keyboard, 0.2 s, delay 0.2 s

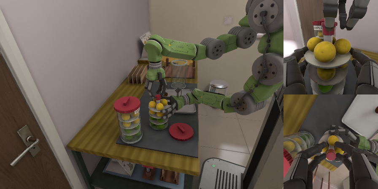R 43 421 736, -1 100 0, 92 1 40, 19, tips 18 -18 146, 18 18 146, -18 21 148, -18 -20 147. L 50 505 725, -95 3 -31, -31 0 95, 100, tips 18 51 147, 18 -65 145, -18 -71 147, -18 71 147. Base. Camera 632, -4 50 87, 100 8 0

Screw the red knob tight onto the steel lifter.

R> d7 s1 e22 middle 0 -1 -1 ring 0 1 0 L> x16
